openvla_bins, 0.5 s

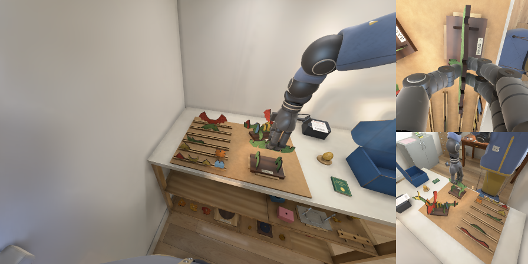R 328 52 587, -1 76 65, -28 62 -73, 0, tips 0 -10 176, 15 11 177, -15 11 177. Base. Camera 581, 0 -77 -64

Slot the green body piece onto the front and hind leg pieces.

138 147 135 128 128 128 1 128 128 128 128 128 128 128 128 128 128 128 128
